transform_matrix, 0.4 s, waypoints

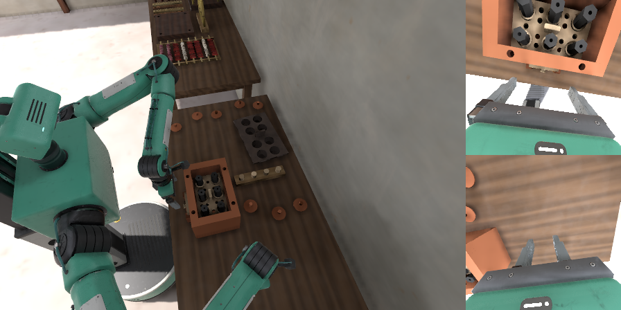R 504 -490 926, 0 1 -100, -18 -98 -1, 40. L 346 -110 926, 14 -3 -99, -16 -99 0, 110. Base. Camera 393 -575 1788, 22 52 -83, 92 -39 0
right matrix: 0.984 -0.177 0.000 0.504 -0.177 -0.984 0.006 -0.490 -0.001 -0.006 -1.000 0.926; gripper: 0.040
left matrix: 0.976 -0.163 0.145 0.346 -0.161 -0.987 -0.027 -0.110 0.147 0.003 -0.989 0.926; gripper: 0.110
base: 0.000 0.000 0.000

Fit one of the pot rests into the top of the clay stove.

right matrix: 0.984 -0.177 0.000 0.503 -0.177 -0.984 0.005 -0.489 -0.001 -0.005 -1.000 0.927
left matrix: 0.976 -0.163 0.145 0.344 -0.161 -0.987 -0.027 -0.110 0.147 0.003 -0.989 0.927
base: 0.009 -0.001 -0.015
